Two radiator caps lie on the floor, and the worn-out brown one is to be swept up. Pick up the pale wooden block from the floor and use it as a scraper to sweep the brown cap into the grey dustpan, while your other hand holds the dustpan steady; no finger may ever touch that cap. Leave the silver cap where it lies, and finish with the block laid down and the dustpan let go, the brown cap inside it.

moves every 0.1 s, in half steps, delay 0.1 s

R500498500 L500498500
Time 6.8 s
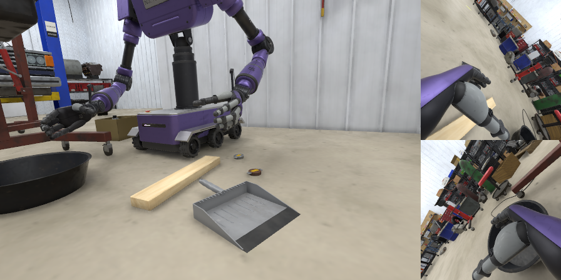C512 R330519519555511417417518447168t526482716i537682718m507683719r478684713l451681680e331468710 L494518507412516456453474585168t526518716i537318718m507317719r478316713l451319680e594432651

R500496500
R500494500e495506491 Le493510501
Re496514494 Le494514504
Re495520496 L502498501e492516508
Re497524497 L500496500e492518508
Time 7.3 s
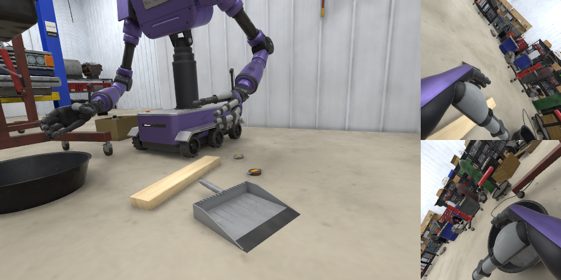C512 R330519519555511417417518448168t526482716i537682718m507683719r478684713l451681680e331471711 L494518507412516456453474585168t526518716i537318718m507317719r478316713l451319680e594433652

Re497530497 L500496500e491520509
R502494501e496534498 L500496500e491524509
Re496538500 Le493524510
Re496542498 Le491526509
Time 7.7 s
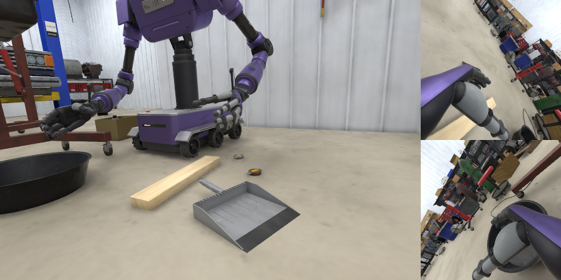C512 R330519519555512417417519448168t526481716i537682718m507683719r478684713l451681680e333478714 L494518507412517456453474585168t526518716i537318718m507317719r478316713l451319680e594435655

Re495542498 Le491526509
R501496498e495542496 Le492526508
Re495542496 Le493526506
Re495542496 Le493526506
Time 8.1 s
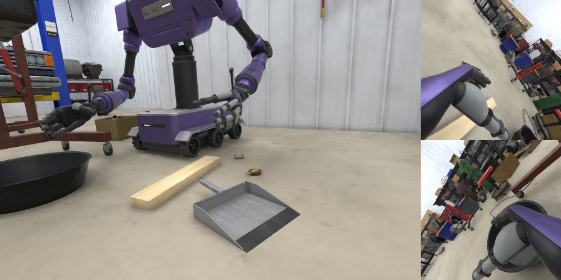C512 R330519519555512417417519448168t526481716i537682718m507683719r478684713l451681680e334485715 L494518507412517456453474585168t526518716i537318718m507317719r478316713l451319680e594438657

Re495542498 Le493524506
R502498501e493540495 L501500503e491524505
Re493534495 Le491522505
Re492528494 Le493522501
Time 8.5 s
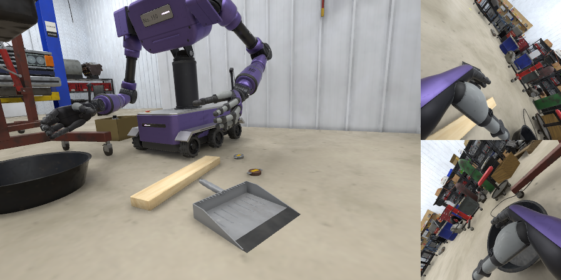C512 R330519519555512417417519448168t526481716i537682718m507683719r478684713l451681680e335495717 L494518507412517456453474585168t526518716i537318718m507317719r478316713l451319680e593441660

Re492522492 Le493520501
R502502501e492516494 L500502500e491518500
Re490510493 Le492516499
hold
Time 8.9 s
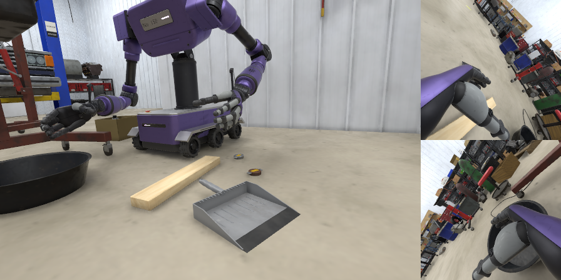C512 R330519519555511417417518448168t526481716i537682718m507683719r478684713l451681680e336501717 L494518507412516456453474585168t526518716i537318718m507317719r478316713l451319680e593442660

hold
hold
hold
hold
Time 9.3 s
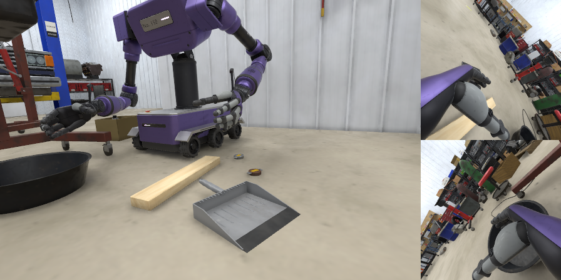C512 R330519519555511417417518447168t526481716i537682718m507683719r478684713l451681680e335501717 L494518507412516456453474585168t526518716i537318718m507317719r478316713l451319680e594442660

L496500498502500496500t500498501i500502501m500502500r500502500l500502501
L493502495506498492500t500490501i500511501m500511500r500511500l500508504
L488502493511498485500t500489501i500513501m500512500r500512500l500508504
L484504491514496482500t500486501i500511500m500512500r500512500
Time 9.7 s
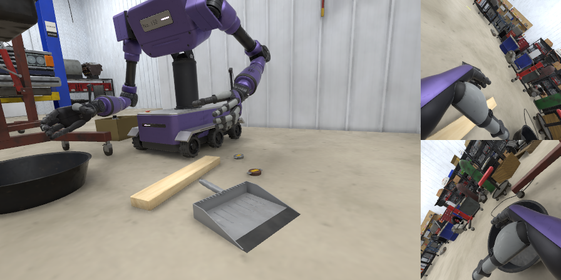C512 R330519519555511417417518447168t526481716i537682718m507683719r478684713l451681680e335501717 L493518507412519456453474584166t527514717i537323720m507321719r478320713l451323682e590444663

L481504487516494479500t500487500i500511500m500512500r500512500l500502501e346568566
L479508484518494475500t500488500i500511500m500512500r500512500l500502501e342576546
L478510481517494471500t500490500i500511500m500512500r500512500l500502501e355578521
L472512479517494471500i500502500m500502500r500506500l501508504e383578492
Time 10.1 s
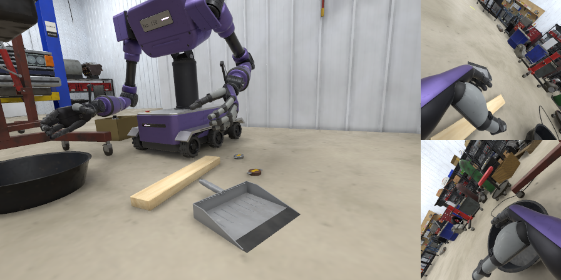C512 R330519519555511417417518447168t526481716i537682718m507683719r478684713l451681680e335501717 L489522503419541459445470578128t527495718i537341720m507340719r478340713l451329685e557458676

L470516478519494471500t499500500i500499500m500501500r500501500e412580466
L469518475519494471500t500496500i500502500m500502500r500501500l500499500e445582441
L467520475520496469500t501484500i500510500m500507500l500502501e474586416
L467524475522498470500t500501500i500499500m500501500r500501500e495590393
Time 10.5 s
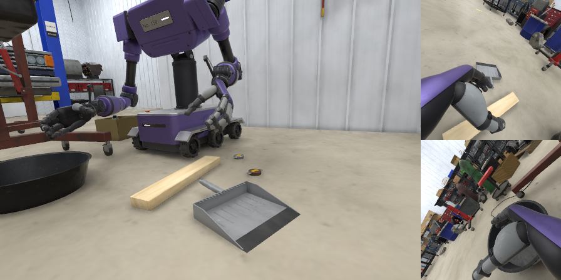C512 R330519519555511417417518448168t526481716i537682718m507683719r478684713l451681680e335501717 L484527499433565463434472570119t526490718i537345720m507344719r478344713l452333687e542474668

L466526474521500472500t500504500i500499500m500501500r500501500l500508503e512592370
L464532473523502473500m500499500e522590350
L464536473523502473500e524584331
L462536472525502474500e521576319
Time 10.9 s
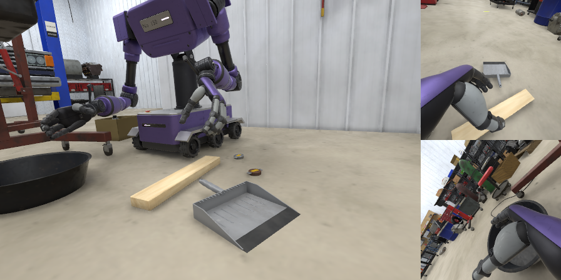C512 R330519519555511417417518448168t526481716i537682718m507683719r478684713l451681680e335501717 L479535495452583472425477561118t526490718i537346720m507346719r478345713l452341690e542491642

L464542473527502473500e514568309
L465544471527504473500e502556308
L467548470527504473500e470544331
L467550470529502474500e434536362
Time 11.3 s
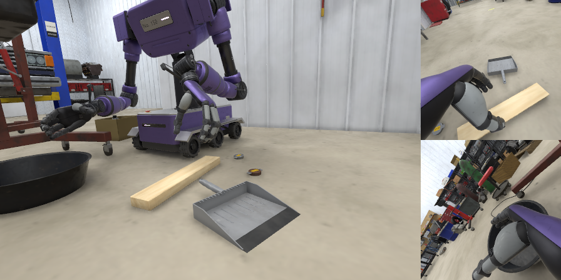C512 R330519519555511417417518448168t526481716i537682718m507683719r478684713l451681680e335501717 L473543491470594483418484555118t526490718i537346720m507346719r478345713l452342690e542501615

L465552469529502474500e415528380
L465556471527500473500e412520391
L466558472525500474500e405512408
L468554473524498476500e383506444
